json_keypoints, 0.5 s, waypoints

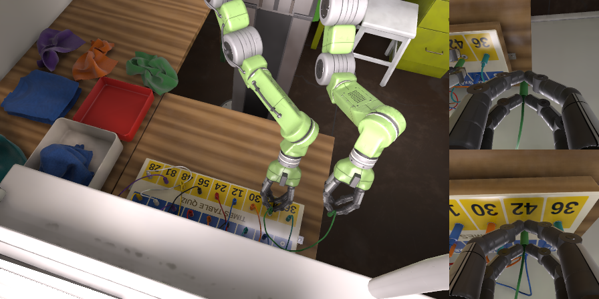R 585 170 83, 51 -1 -86, 1 100 -1, 0, tips 18 -6 146, 18 7 146, -18 9 147, -18 -9 147. L 569 324 163, 47 -5 -88, 10 99 -1, 0, tips 18 6 147, 18 -7 147, -18 -9 147, -18 9 147. Base. Camera 911 99 942, -46 -13 -88, -30 95 2
{"right": {"points": [522.9, 170.6, 186.1, 584.6, 159.6, 83.3, 584.7, 179.6, 83.2], "thumb": [18.3, -5.8, 146.4], "index": [18.4, 6.8, 146.3], "middle": [-18.4, 8.7, 147.1], "ring": [-18.4, -9.1, 147.5]}, "left": {"points": [512.2, 330.1, 268.3, 570.0, 333.7, 162.7, 568.0, 313.8, 162.8], "thumb": [18.3, 5.8, 146.7], "index": [18.4, -6.5, 146.6], "middle": [-18.4, -9.4, 147.3], "ring": [-18.4, 8.6, 146.9]}, "base": [0.0, 0.0, 0.000]}

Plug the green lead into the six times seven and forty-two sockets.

{"right": {"points": [523.1, 170.5, 180.6, 584.8, 159.8, 77.7, 584.9, 179.8, 77.7], "thumb": [18.3, -2.4, 144.9], "index": [18.4, 1.8, 144.4], "middle": [-18.4, 1.3, 144.2], "ring": [-18.4, -0.5, 143.8]}, "left": {"points": [513.2, 330.2, 268.1, 570.5, 334.4, 162.3, 568.3, 314.5, 162.2], "thumb": [18.3, 2.4, 144.7], "index": [18.4, -1.0, 143.9], "middle": [-18.4, -1.7, 144.5], "ring": [-18.4, 1.2, 144.1]}, "base": [-0.2, 0.0, 0.000]}
